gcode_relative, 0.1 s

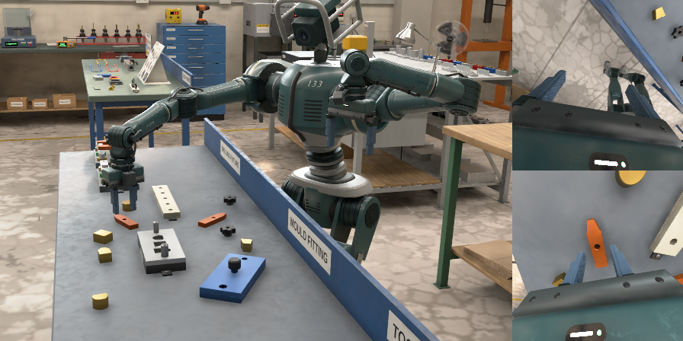R 642 -198 49, 1 1 -100, -100 9 -1, 45. L 339 359 285, 0 0 -100, 0 -100 0, 110. Base. Camera 1629 1293 666, -69 -67 -27, -70 71 2

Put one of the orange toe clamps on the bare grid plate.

T1 G91 G1 X0.6 Y-0.4 Z-9.4 A0.0 B0.0 C-0.3 S44.7
